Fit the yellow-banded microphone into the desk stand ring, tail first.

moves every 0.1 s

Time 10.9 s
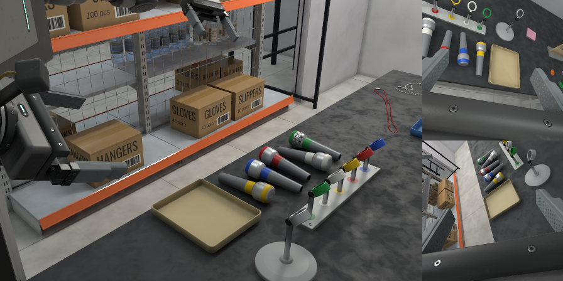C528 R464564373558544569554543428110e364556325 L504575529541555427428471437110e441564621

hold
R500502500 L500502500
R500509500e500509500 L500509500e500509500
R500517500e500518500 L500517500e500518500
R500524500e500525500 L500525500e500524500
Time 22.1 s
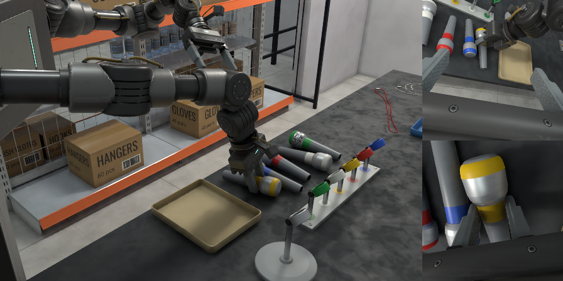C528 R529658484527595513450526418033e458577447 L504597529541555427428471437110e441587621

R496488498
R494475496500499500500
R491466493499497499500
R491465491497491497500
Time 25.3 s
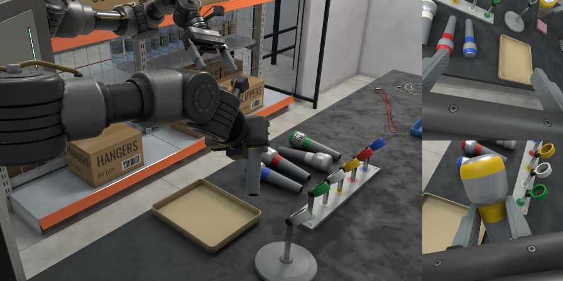C528 R522609445539564566592471473033e444553364 L504597529541555427428471437110e441587621

R500490486507486487500
R500490487507486486500
R501491486508487486500
R501491486508488486500
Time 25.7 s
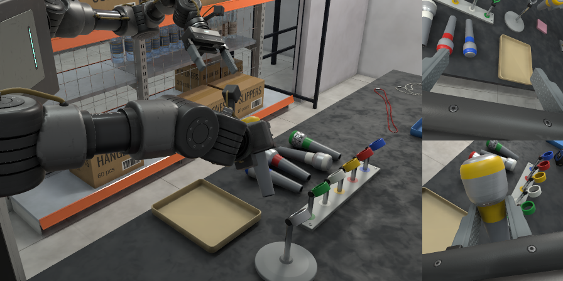C528 R522606440536549579589456487033e439558357 L504597529541555427428471437110e441587621

R501492485509489486500
R503494484509490485500
R505498482509491486500
R506502485506494491500
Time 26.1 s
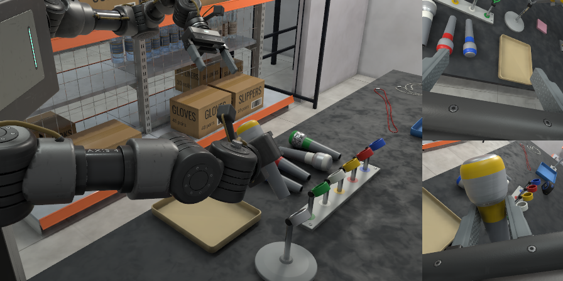C528 R523604433533533589580440493033e437566354 L504597529541555427428471437110e441587621

R506505489503498496500
hold
R500501499
R499500500500500500500
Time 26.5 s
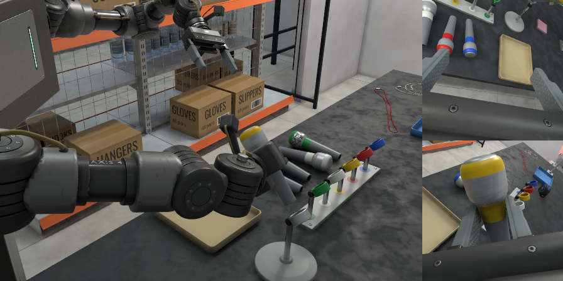C528 R525606431533531589579439492033e437568354 L504597529541555427428471437110e441587621

hold
hold
R503503497
R507506494
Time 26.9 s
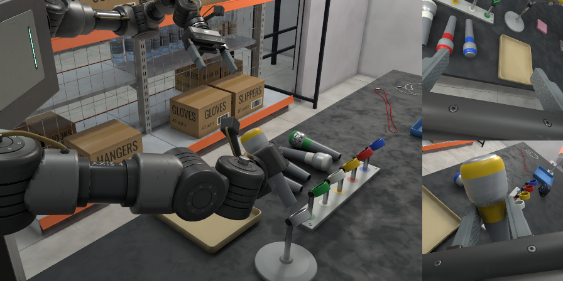C528 R525607430533531589579439492033e437568354 L504597529541555427428471437110e441587621

R508509493
R508510492
R509513490
R511514489
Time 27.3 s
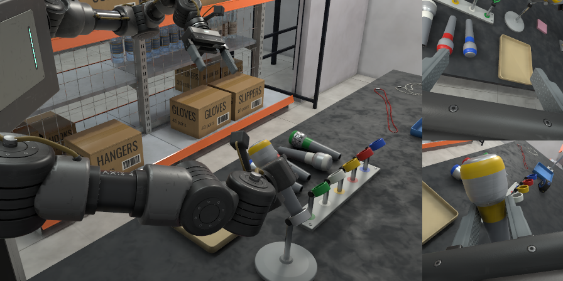C528 R529612426532531589579439493033e439571357 L504597529541555427428471437110e441587621

R512517488
R513517487
R511516488
R510514490
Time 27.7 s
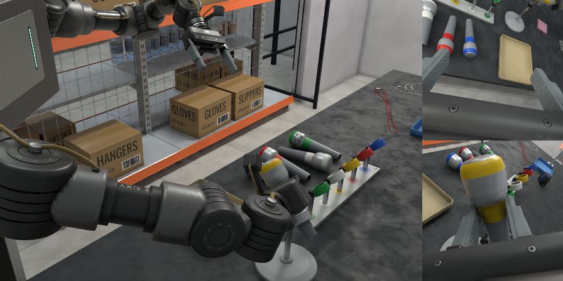C528 R534618421532531590579439493033e443576362 L505597529541555427428471437110e441587621

R508511492
R506509494
R504506496
R503505497
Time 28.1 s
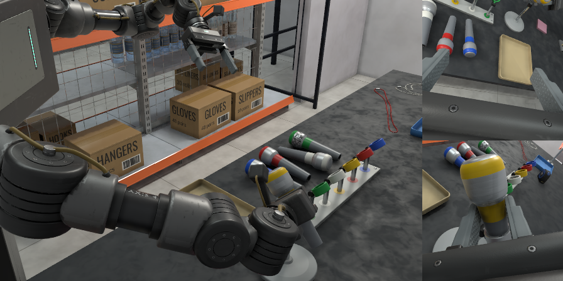C528 R536621419532530590579439493033e445579366 L504597529541555427428471437110e441587621

R503504497499501500500
R503504497499501500500
hold
hold
hold
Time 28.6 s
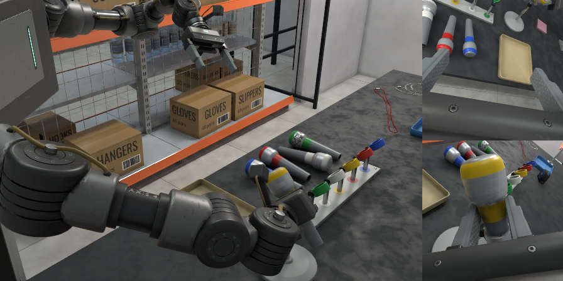C528 R536621419532531590578438493033e446580367 L504597529541555427428471437110e441587621

R501502499
R500501500
R499499501
R498498501
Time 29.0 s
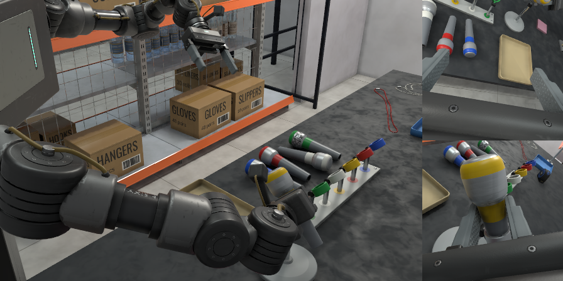C528 R536621420533531589578438493033e445579365 L505597529541555427428471437110e441587621

hold
R498497501
hold
hold
R499499501
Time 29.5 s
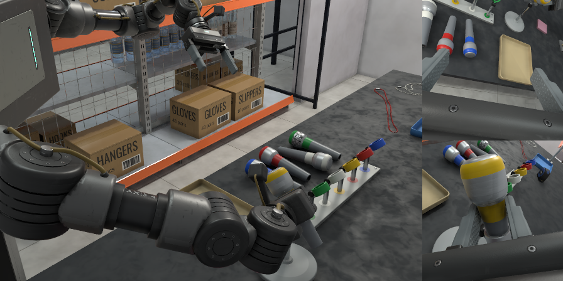C528 R536621420533531589578438492033e444578365 L505597529541555427428471437110e441587621

R500500500500499500532
hold
hold
hold
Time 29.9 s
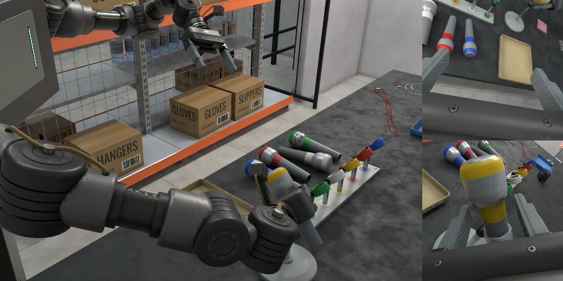C528 R536621420533531589578438493064e445579366 L504597529541555427428471437110e441587621

hold
hold
R500500499
R498498494
R495496488
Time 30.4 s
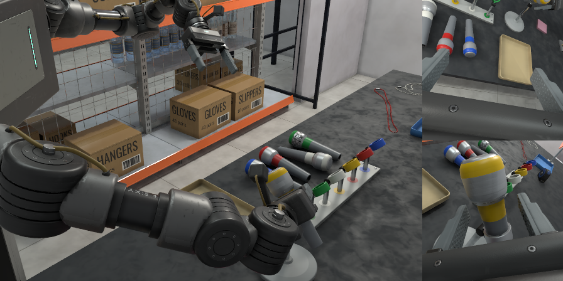C528 R536621419532531589578438493065e445579365 L504597529541555427428471437110e441587621

R491491477
R486487469
R480479466
R475473470
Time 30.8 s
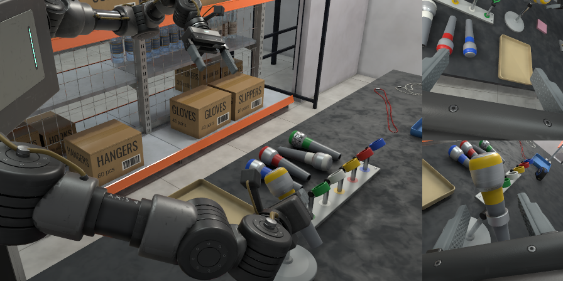C528 R531616408533531589578438493065e439574357 L505597529541555427428471437110e441587621

R472468475
R472468480
R476473485
R483479489
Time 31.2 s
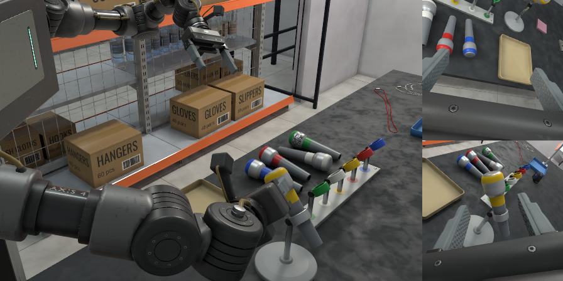C528 R520604399533531589578438493065e428565345 L504597529541555427428471437110e441587621

R491489494
hold
hold
hold
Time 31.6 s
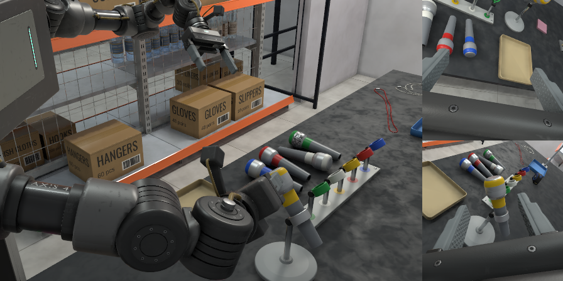C528 R518601398533531589578438493065e425564343 L504597529541555427428471437110e441587621

hold
hold
hold
hold
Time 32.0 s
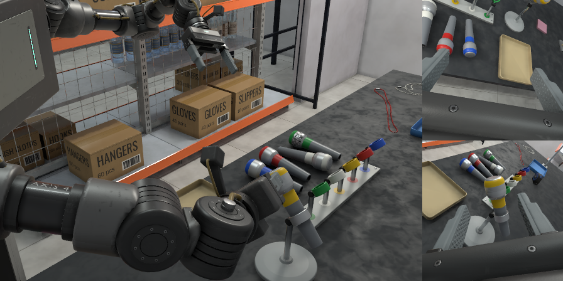C528 R518601398533531589578438493065e425564343 L504597529541555427428471437110e441587621

hold
hold
hold
hold
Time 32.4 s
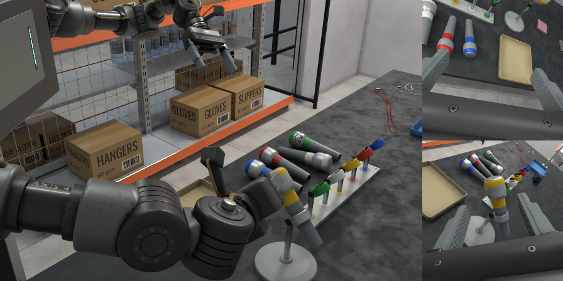C528 R518601398532531589578438493065e425564343 L504597529541555427428471437110e441587621

done
